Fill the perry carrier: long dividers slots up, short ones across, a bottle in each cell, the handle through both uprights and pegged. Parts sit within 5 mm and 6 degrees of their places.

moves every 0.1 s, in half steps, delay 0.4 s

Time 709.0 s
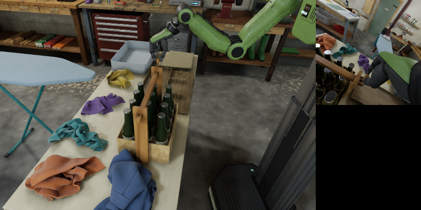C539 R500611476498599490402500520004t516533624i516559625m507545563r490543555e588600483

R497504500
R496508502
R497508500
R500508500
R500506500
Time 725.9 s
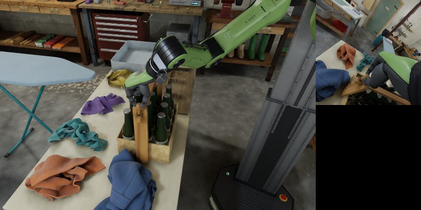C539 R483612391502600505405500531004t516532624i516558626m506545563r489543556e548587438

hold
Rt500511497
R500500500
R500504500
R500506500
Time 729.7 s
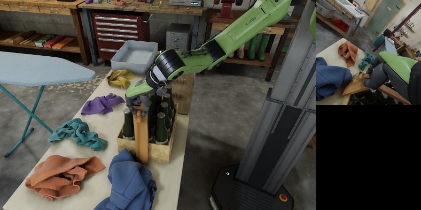C539 R483621392502600505404500529011t516528624i515563626m506545563r489543556e550590440

R501488499m500499504r500499504
R500478500500502500500
R500468500500504500500
R499460499500504500500m500501502
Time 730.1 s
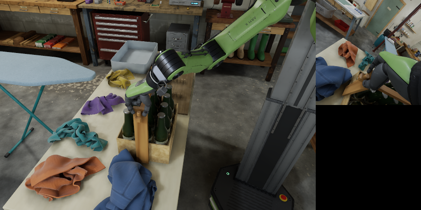C539 R483621392502600505404500529014t515526624i515568626m506544569r490541563e550590440

R496450496
R490442493t500496500i500503499
R482434490500498497500t500487500i500512499
R476426484500496497500t500480500i500520500
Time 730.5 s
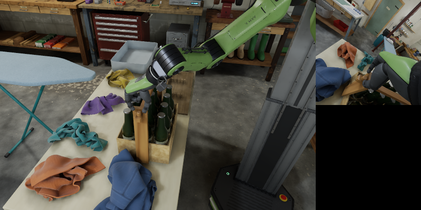C539 R483616392502600505405500530014t515526624i515568626m506542573r490540566e549589440

R476426481499494499500t500475500i500525500
R479434484499494499500t500475500i500522500
R485448489499494499500t500481498i500517498
R490462493499496499500
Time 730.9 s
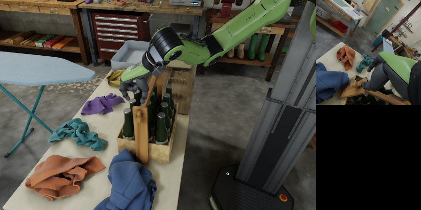C539 R480604390503600505405501530026t515519624i515576625m507543574r490540566e546584436

R493476496t500496499
R496486496500498500500
R499494499
hold
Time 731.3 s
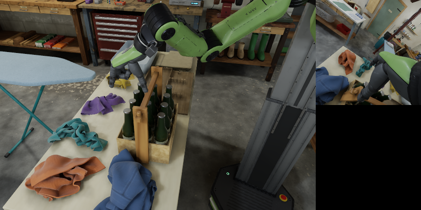C539 R476591387504600504403503526068t515490624i515603624m507543574r490540566e542577430

hold
hold
hold
hold
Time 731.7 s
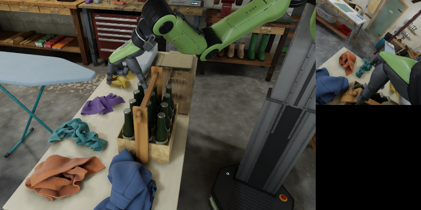C539 R475588386504600503403503524071t515488623i515604624m507543574r490540566e541575428

hold
hold
hold
hold
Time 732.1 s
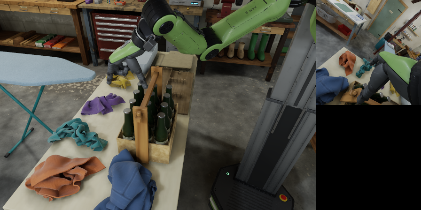C539 R476588386504600503403503525071t515488623i515604624m507543574r490540566e541575428

hold
hold
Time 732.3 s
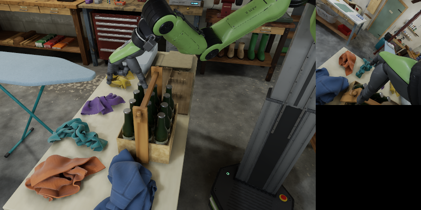C539 R475588386504600503403503525071t515488623i515604624m507543574r490540566e541575428

hold
hold
hold
hold
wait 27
done
